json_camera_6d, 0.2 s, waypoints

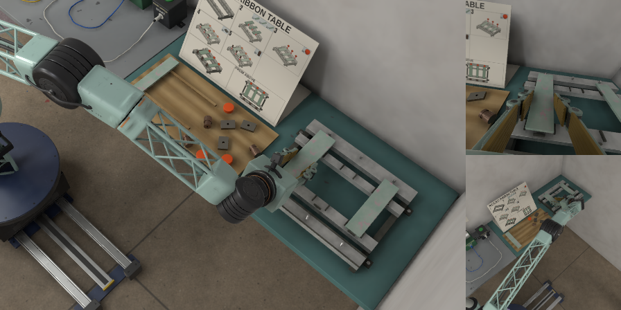R 192 20 1475, 52 -25 82, 75 58 -30, 57. Base. Camera 1349, 5 -51 -86
{"arm": {"position": [0.192, 0.020, 1.475], "rotation": [0.399, -0.773, -0.492, 0.755, 0.582, -0.302], "gripper": 0.057}, "base": [0.000, 0.000, 0.000]}

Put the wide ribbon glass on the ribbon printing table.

{"arm": {"position": [0.192, 0.024, 1.480], "rotation": [0.396, -0.772, -0.497, 0.754, 0.583, -0.304], "gripper": 0.044}, "base": [0.000, 0.000, 0.000]}
